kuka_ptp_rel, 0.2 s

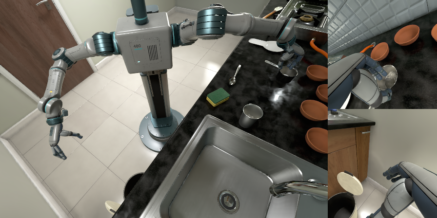R joints 131 112 43 115 54 52 -145, 493 -416 856, 20 39 -90, 89 -45 0, 93, tips 15 -10 122, 21 104 119, 4 105 123, -13 106 119, -29 101 98. L joints 124 2 -83 112 -113 44 139, 263 673 989, 1 1 -100, -3 -100 -1, 30, tips 15 -25 122, 23 -70 123, 6 -70 123, -9 -31 78, -18 -32 70. Torso joints 759. Camera 821 68 1534, -58 -2 -81, 9 99 -9

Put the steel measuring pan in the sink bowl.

R: PTP_REL {A1 0.03, A2 -0.07, A3 -0.06, A4 -0.05, A5 0.02, A6 -0.04, A7 0.03}
R: GRIP(92.9)
L: PTP_REL {A1 -0.37, A2 -0.05, A3 -0.15, A4 -0.22, A5 -0.90, A6 0.65, A7 0.63}
L: GRIP(30.4)
